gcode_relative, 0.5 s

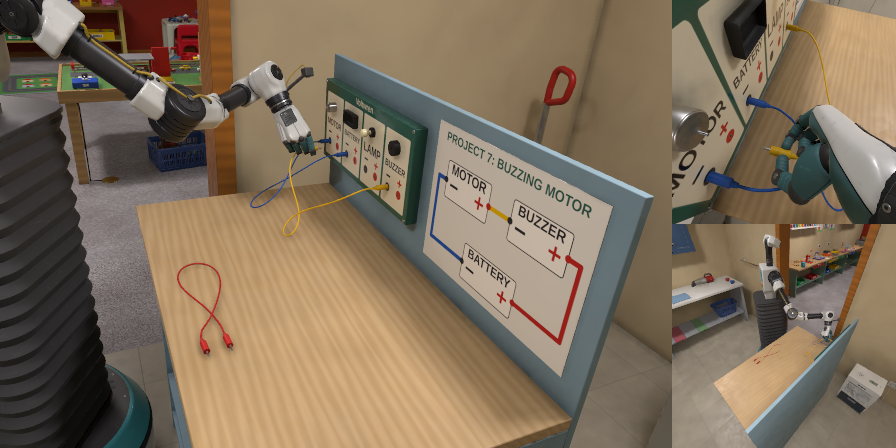R 362 -682 965, 38 -32 -87, -86 -46 -21, 1, tips 18 34 106, 19 56 108, 7 45 63, -10 43 56, -22 42 51. Base. Camera -1025 -903 1464, 89 9 -45, 13 -99 5

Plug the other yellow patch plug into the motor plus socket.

G91 G1 X8.0 Y-17.1 Z0.6 A-0.6 B-0.2 C-0.9 S0.0
